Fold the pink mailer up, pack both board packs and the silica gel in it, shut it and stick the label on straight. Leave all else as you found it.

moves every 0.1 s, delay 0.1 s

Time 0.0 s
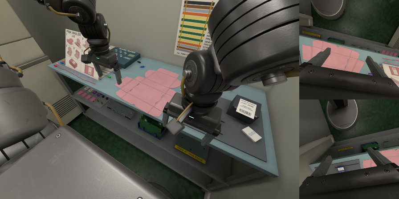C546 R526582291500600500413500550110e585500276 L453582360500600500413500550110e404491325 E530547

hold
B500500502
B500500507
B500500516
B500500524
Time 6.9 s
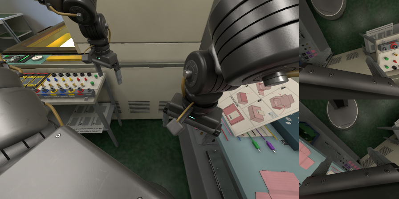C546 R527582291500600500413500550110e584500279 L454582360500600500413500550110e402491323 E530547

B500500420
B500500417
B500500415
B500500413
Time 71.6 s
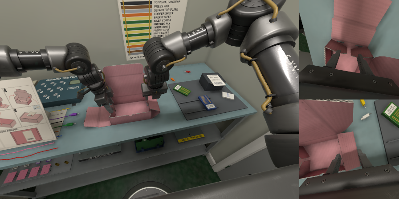C547 R505608356493593536598500519059e564516334 L449620346515599504480499598053e395532307 E490547

R507494517500502531500
R507496517500502531500
R507502516501502530500
R506510514501502526500
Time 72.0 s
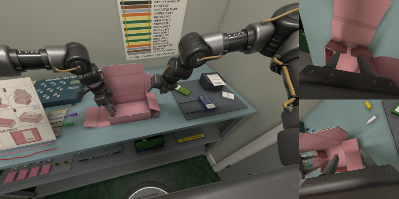C547 R507603361459583537591538517065e594526332 L449619346514599504480499598053e394532307 E490547

R503522509501501516500e534542491
R499532504501500507500e512531498
R496538501
R494537500
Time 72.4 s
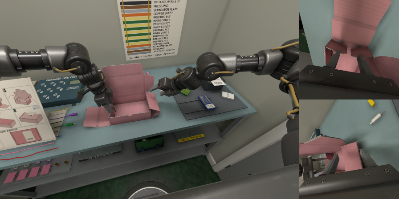C547 R508612365440570539579559516065e609546330 L449619347514599504480499598054e394532307 E490547

R486522498
R477508496
R471497495500500498500
R470496495501500495494
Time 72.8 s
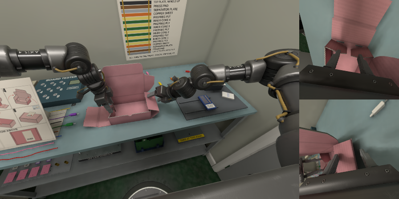C547 R502619363440570539579559516065e602550333 L449619346514599504480499598054e394532307 E490547

R475497496502500490500
R480498497503500486490
R487500499504501484500e450469510
R493500500505501484500
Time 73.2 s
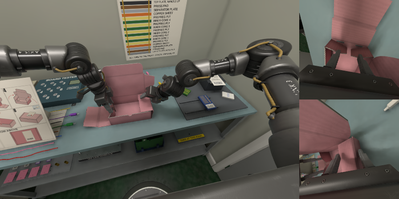C547 R494618362448575541585549518056e589544338 L449619346514599504480499598054e394532307 E490547

R498501501506501484500
R499501501507501484494
R500503501507502483500
R500504501506501483500
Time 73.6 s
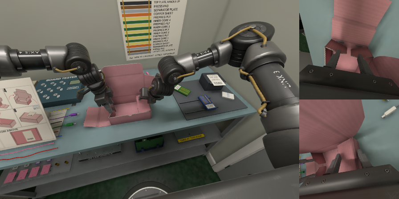C547 R493618361466581547594528520050e571534339 L449620346514599504480499598053e394532307 E490547

R501504501506501483500
R502505502506501483503
R504508502507500483500
R505513503507500484497e456500492
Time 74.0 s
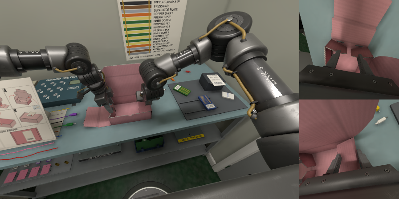C547 R493619361485582555598505520050e552530338 L449620347514599504480499598054e394532307 E490547

R505515502506500485500e457500490
R505515502504500486493e458499488
R505514502502500490500e473501492
R504512503
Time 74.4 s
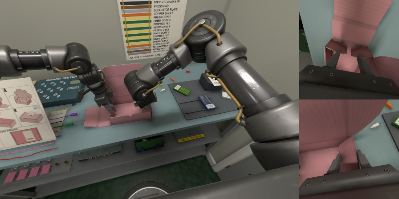C547 R495624362501579562597483520043e536529335 L449619347514599504480499598054e394532307 E490547

R504509502
R504505502499500500486
R504503502
R504502502500500500482
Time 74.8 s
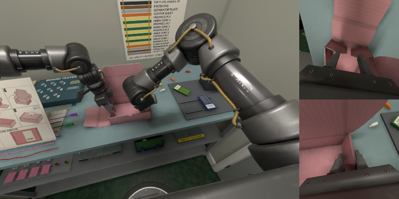C547 R497627362504578562596479520031e534531334 L449619346514599503480499598054e394532307 E490547

R503502502
hold
hold
hold
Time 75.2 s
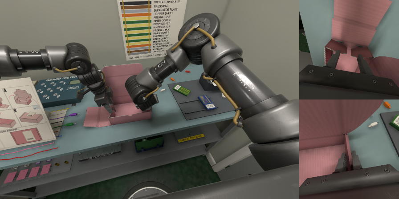C547 R498627363503578562596480520018e535530335 L449620347514599503480499598054e394532307 E490547

R500502501500501499493
hold
hold
hold
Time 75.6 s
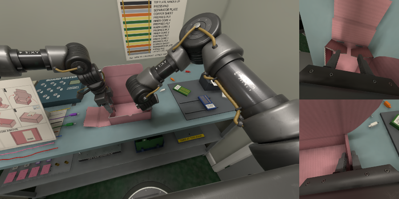C547 R498627363502578562596481520016e536530335 L449619346514599503480499598054e394532307 E490547

R499503501499501503507
R499503501498501507500
R499504501498501511507
R499506501498500510507
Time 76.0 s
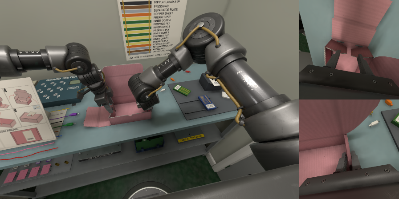C547 R498627363499579561597486520015e540531336 L449620347514599503480499598054e394532307 E490547

R499509501498500507507
R500512501500500503507
R500516502501499501507
R500519502502499500507
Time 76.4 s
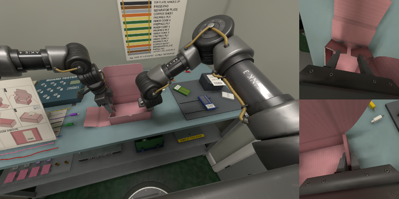C547 R497629363492581558598497519012e546532338 L449620347514599504480499598054e394532307 E490547

R500519502
R500518503
hold
R499515504506498501507
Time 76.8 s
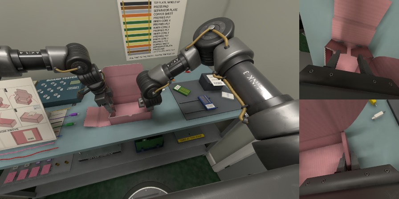C547 R498630362492583555598497519011e547533339 L449620347514599504480499598054e394532308 E490547

R499508504
R499501504507498501529
R499497504
R499492503506498501500
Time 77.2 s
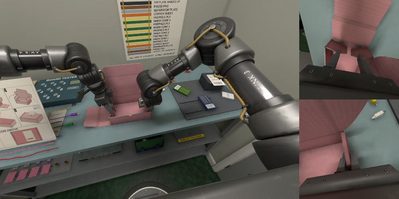C547 R498630362492583555598497518011e548533338 L449619347514599503480499598054e394532307 E490547

R500482500501499501500e505482497
R500471496495499501500e513472495
R504469492490500498500
R509476487487501494500
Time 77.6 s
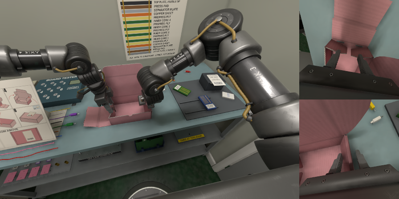C547 R498623361490583555598499520040e550527337 L449620346514599503480500598054e394532307 E490547

R511481485486501491500
R511483485486500491500
R510488491490500494500
R509494498
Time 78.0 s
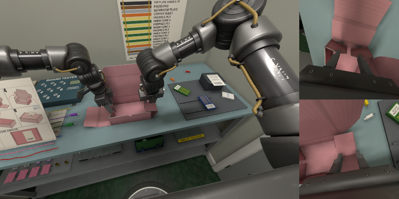C547 R502614355499592539598493520040e553518334 L449620346514599504480499598053e394532307 E490547

hold
R502501502
R500501502
hold
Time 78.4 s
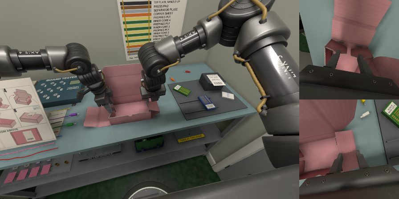C547 R504613354501594535598492520040e555517334 L449620346514599504480499598053e394532307 E490547

hold
hold
R501487505500501507525
R502474508500501515500
R505474512501502524500
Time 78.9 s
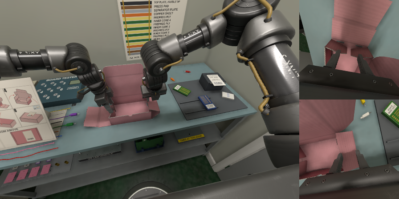C547 R505609355496593535598497519040e558516334 L449620346515599504480499598053e395532307 E490547

R507487514501502528500e577517498
R507495516501502531500e581532496
R506496516501502531500e581541491
R506501515501502530500e573549488
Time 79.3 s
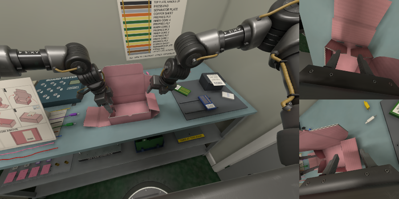C547 R507603360463585537593533517065e586520333 L449620346514599504480499598053e394532307 E490547

R506510513501502526500
R503522509501501517500
R499532504
R496537501
